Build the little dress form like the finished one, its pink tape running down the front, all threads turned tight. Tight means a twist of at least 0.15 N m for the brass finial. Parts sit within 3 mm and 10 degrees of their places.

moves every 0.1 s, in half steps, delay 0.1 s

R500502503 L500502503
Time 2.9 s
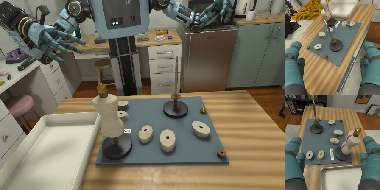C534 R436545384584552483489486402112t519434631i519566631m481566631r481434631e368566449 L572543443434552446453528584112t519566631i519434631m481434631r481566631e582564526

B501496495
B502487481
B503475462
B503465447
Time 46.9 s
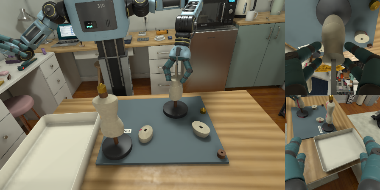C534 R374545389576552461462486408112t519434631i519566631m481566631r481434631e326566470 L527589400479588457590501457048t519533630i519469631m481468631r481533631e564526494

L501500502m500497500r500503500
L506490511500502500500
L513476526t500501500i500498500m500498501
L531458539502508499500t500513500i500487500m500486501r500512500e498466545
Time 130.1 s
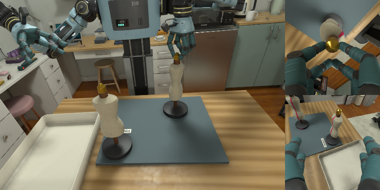C534 R412545388573552457457486411112t519434631i519566631m481566631r481434631e369567471 L532563401500600500451500587020t519517630i519482631m481494627r481506627e592527445

L503504482500636500500t500481492i500532483m500519489r500481489
L501504482500636500500t500479490i500535480m500521486r500479486e486498486
L496504483500636500500e483494483
L492504483500638500500
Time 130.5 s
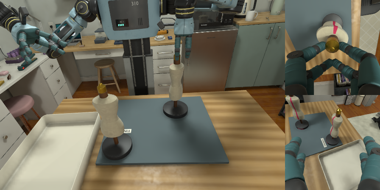C534 R412545388573552457457486411112t519434631i519566631m481566631r481434631e369567471 L532563398500600500530500595018t519517630i519482630m481495627r481505627e591528444

L487504487499638498500
L484506490499638498500
L482506494500636500500
L480506498500636500500e485500484
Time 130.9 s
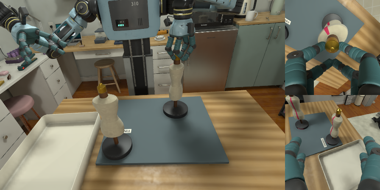C534 R412545388573552457457486411112t519434631i519566631m481566631r481434631e369567471 L530563395500600500590500543018t519516629i519482630m481495627r481505627e588529441

L480504501500630500500e483494485
L483504504499616498500
L487504506499598498500
L489504506500580500500
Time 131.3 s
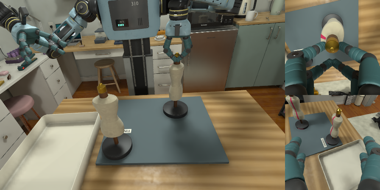C534 R412545388574552457457486411112t519434631i519566631m481566631r481434631e369567471 L526563394500600500595500469018t519516629i519482630m481495627r481505627e586529439

L492504506500562500500
L495504507500546500500
L498504504498530501500
hold
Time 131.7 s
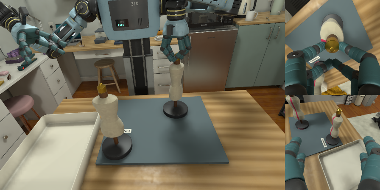C534 R412545388574552457457486411112t519434631i519566631m481566631r481434631e369567471 L525563395500600500578500437018t519516629i519482630m481495627r481505627e585529438

hold
hold
hold
L501504504500516500500
L498504507500532500500
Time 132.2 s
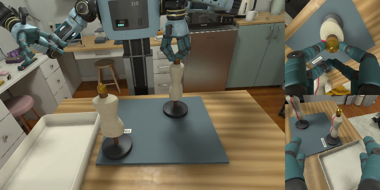C534 R412545388574552457457486411112t519434631i519566631m481566631r481434631e369567471 L524563395500600500575500434018t519516629i519482630m481495627r481505627e585529438

L496504508500544500500
L496504508499546498500
L498504510499548498500
L498504510500546500500
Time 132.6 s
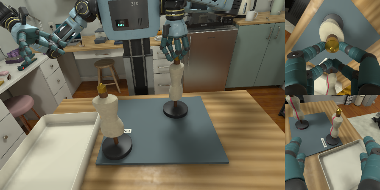C534 R412545388574552457457486411112t519434631i519566631m481566631r481434631e369567471 L524563396500600500559500419018t519516629i519482630m481495627r481505627e585530438

L499504506498532501500
L501504504
L503504503500506500500t499480491i501535479
L501504502500502500500
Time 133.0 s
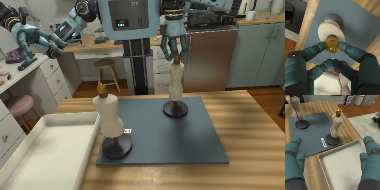C534 R412545388574552457457486411112t519434631i519566631m481566631r481434631e369567471 L523563397500600500541500409017t519516629i519483630m481495627r481505627e585530438

L501504502
L501504502500502500500e502492499
L501504504500516500500e499492498
L499504506500530500500
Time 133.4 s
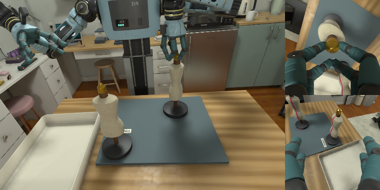C534 R412545388574552457457486411112t519434631i519566631m481566631r481434631e369567471 L523563397500600500540500408017t519516629i519483630m481495627r481505627e585530438

L499504508498542501500i501535479
L499504508498542501500i501535479
L501504507500532500500i501535479
Li501535479
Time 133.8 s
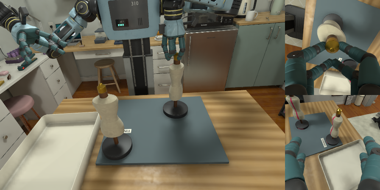C534 R412545388574552457457486411112t519434631i519566631m481566631r481434631e369567471 L523563398500600500521500402017t519516629i519483630m481495627r481505627e585530438

L501504502500506500500i502535479
L501504502i502535479
Li502535479
L501504502500502500500i502535479
L501504504500512500500i502535479
